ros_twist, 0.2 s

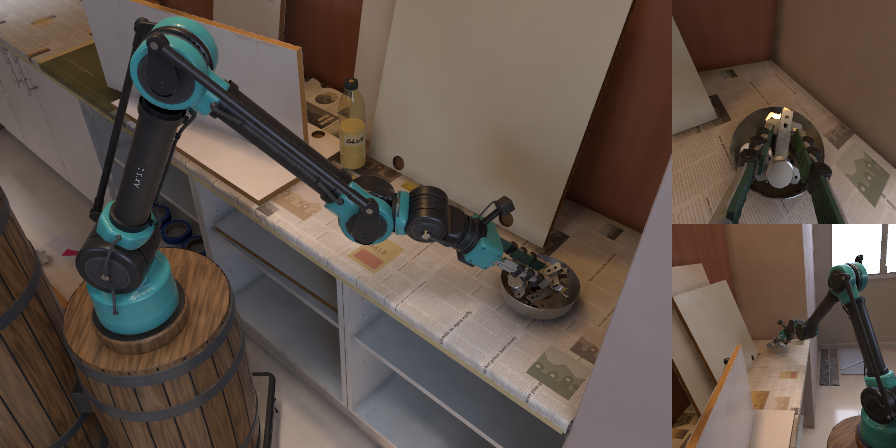R 998 -112 74, 82 0 -57, 1 -100 1, 31. Camera 658 -959 948, -2 75 -66, 100 0 -4

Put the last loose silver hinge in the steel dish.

twist: {linear: {x: 0.000, y: 0.001, z: 0.002}, angular: {x: 0.00, y: 0.00, z: 0.00}}
gripper: {position: 0.031}
